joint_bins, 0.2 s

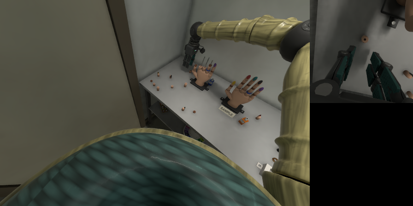R joints 107 5 56 66 -60 -70 -16, 889 97 825, -1 0 -100, -92 39 1, 36. Torso joints 530. Camera 116 29 1366, 51 23 -83, 41 -91 0

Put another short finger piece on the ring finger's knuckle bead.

127 127 127 127 128 129 128 83 128
